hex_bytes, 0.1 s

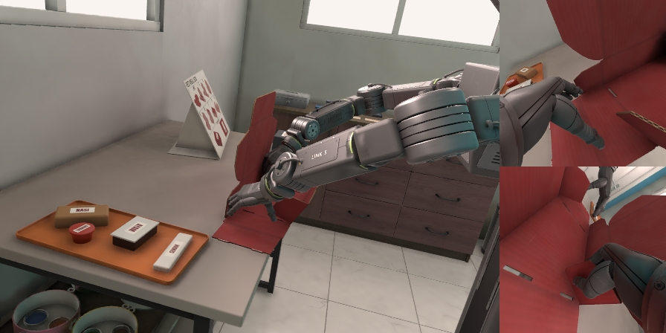R 116 434 1093, -29 95 6, -53 -11 -84, 0, tips 15 30 101, 17 40 105, 3 35 104, -9 33 100, -19 38 91. L 60 415 833, 14 92 38, 93 1 -36, 81, tips 13 11 103, 18 -88 105, 3 -89 105, -11 -90 102, -24 -88 86. Base. Camera 1261, 4 34 94, 99 -12 0

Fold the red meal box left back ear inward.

800800800800800800FFF80080080080080080080080080080080080080080080081775380A80F8087E8018800800800800800800800800800800800800800800800800800800
